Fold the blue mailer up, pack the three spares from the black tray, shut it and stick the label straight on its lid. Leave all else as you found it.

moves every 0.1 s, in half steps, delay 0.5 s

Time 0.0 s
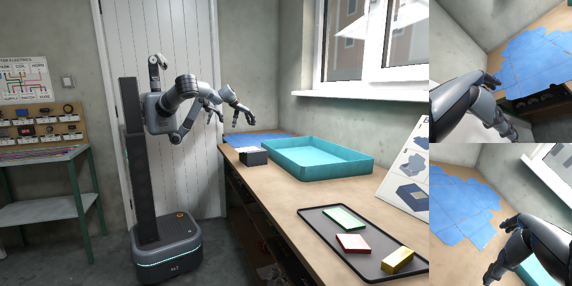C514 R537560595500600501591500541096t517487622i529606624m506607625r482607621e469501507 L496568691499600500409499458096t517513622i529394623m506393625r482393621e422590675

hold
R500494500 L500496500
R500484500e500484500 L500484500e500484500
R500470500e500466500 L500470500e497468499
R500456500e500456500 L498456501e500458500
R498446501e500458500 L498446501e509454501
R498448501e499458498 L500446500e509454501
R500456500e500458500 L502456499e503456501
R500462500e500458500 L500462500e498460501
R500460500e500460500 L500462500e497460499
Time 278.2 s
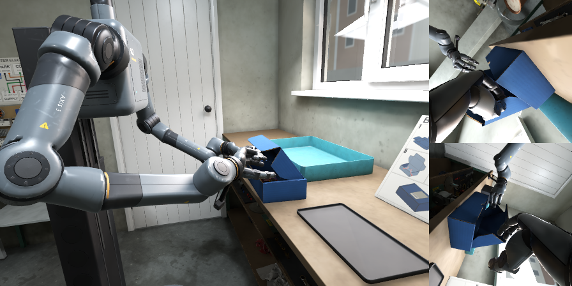C514 R533564416590536526486468594057t517510623i527583624m506583624r487540566e423531336 L543574487599489492506486599000t517459621i524445624m506447623r486457556e416540531

R507478489531512557500
R507480489529512558500
R506482487530514559500
R506482487532514559500
R508482487531512557500
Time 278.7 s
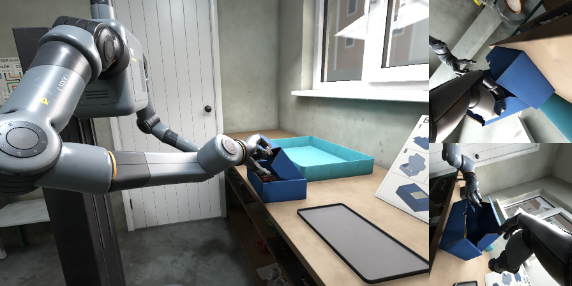C514 R533559414564570532522444580057t517510623i527583624m506583624r487540566e432519325 L543574487599489492506486599000t517459621i524445624m506447623r486457556e416540531

R507484489529512558500
R508482493529514558500
R511478507521518552500
R515472529510520545500
R518462563494524536500
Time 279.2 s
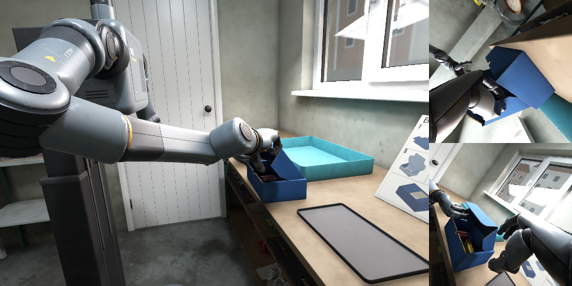C514 R533554411526583550561446558057t517510623i527583624m506583624r487540566e444502317 L543574487599489492506486599000t517459621i524445624m506447623r486457556e416540531

R525454589479528529500 Lt501482493
R528454602468530522500
R530458613464528517500
R529474621462524512500e632548620
R524490625460518508500
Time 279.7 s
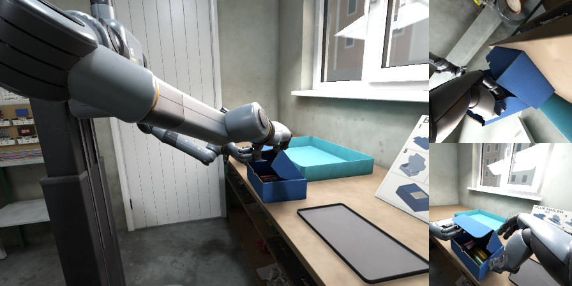C514 R536546420498581559590476537057t517510623i527583624m506583624r487540566e455494317 L543574487599489492506486599000t517459621i524445624m506447623r486457556e416540531

R520502627460514506500
R517508624460514506500
R511514602465512504500
R504520577475508501500
R497526544485504499500
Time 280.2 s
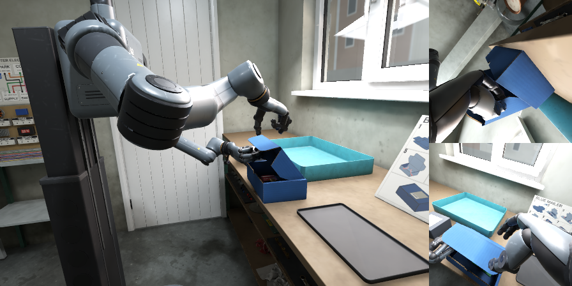C514 R543540451494595530598499520057t517510623i527583624m506583624r487540566e483512344 L543574487599489492506486599000t517459622i524445623m506447623r486457556e416540531

R490528519e504500524
R485530501499500498500
R484532497501500496500
R482534498
R484530497501500497500
